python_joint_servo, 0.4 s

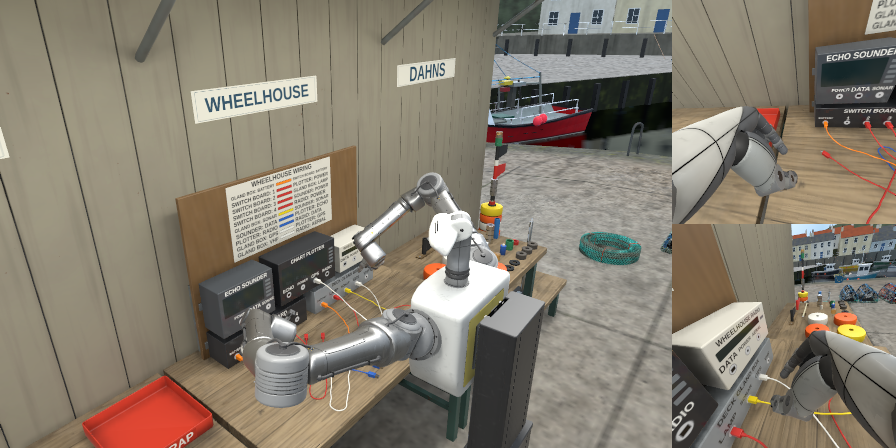R joints 109 59 -123 109 -122 79 4, 650 -344 219, 64 -2 -77, -3 -100 0, 16, tips 15 28 134, 17 74 136, 7 47 80, -11 43 71. L joints 104 109 -111 130 -116 41 -90, 489 354 253, 18 -38 -91, -90 -43 0, 16, tips 15 -28 134, 16 -74 136, 6 -47 80, -11 -43 71. Torso joints 784. Base. Camera -459 1072 1168, 61 -69 -38, -75 -66 -3
right.servo_j([1.907, 1.036, -2.141, 1.896, -2.131, 1.383, 0.065])
right.gripper.move(0.016)
right.move_thumb(0.015, 0.028, 0.134)
right.move_index(0.017, 0.074, 0.136)
right.move_middle(0.007, 0.047, 0.080)
right.move_ring(-0.011, 0.043, 0.071)
left.servo_j([1.810, 1.907, -1.943, 2.276, -2.021, 0.708, -1.572])
left.gripper.move(0.016)
left.move_thumb(0.015, -0.028, 0.134)
left.move_index(0.016, -0.074, 0.136)
left.move_middle(0.006, -0.047, 0.080)
left.move_ring(-0.011, -0.043, 0.071)
torso.move(0.784)
base.move(0.000, 0.000, 0.000)

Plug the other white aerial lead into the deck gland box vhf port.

right.servo_j([1.853, 0.794, -2.024, 1.836, -1.872, 1.657, 0.361])
right.move_thumb(0.015, 0.027, 0.134)
right.move_index(0.017, 0.074, 0.135)
right.move_middle(0.007, 0.047, 0.081)
right.move_ring(-0.011, 0.043, 0.072)
left.servo_j([1.811, 1.907, -1.943, 2.276, -2.022, 0.709, -1.570])
left.move_index(0.016, -0.074, 0.135)
